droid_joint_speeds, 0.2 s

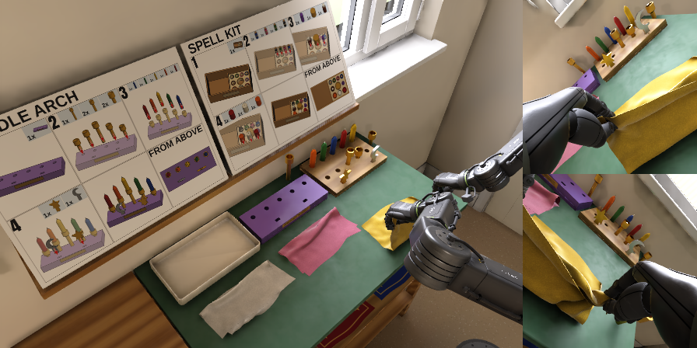R joints 112 29 -126 118 52 -61 104, 510 -82 77, 3 0 -100, 100 0 3, 0, tips 10 41 102, 19 43 106, 2 43 108, -11 38 102, -24 40 92. L joints 112 33 -126 116 54 -59 97, 526 104 87, 2 0 -100, -100 0 -2, 0, tips 13 -47 99, 19 -48 105, 4 -48 105, -11 -42 102, -24 -44 92. Torso joints 651. Base. Camera 203 905 1091, 53 -45 -72, -65 -76 0

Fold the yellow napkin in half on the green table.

[-0.09, -0.08, 0.03, -0.36, 0.28, 0.16, -0.29, 1.00, 0.000, 0.000, 0.000, 0.000, 0.000, 0.000, 0.000, 0.000, 0.000, 0.000, 0.000, 0.000, 0.000, 0.000, 0.000, -0.12, -0.11, 0.02, -0.39, 0.26, 0.17, -0.32, 1.00, 0.000, 0.000, 0.000, 0.000, 0.000, 0.000, 0.000, 0.000, 0.000, 0.000, 0.000, 0.000, 0.000, 0.000, 0.000, 0.000, 0.000, 0.000, 0.00]
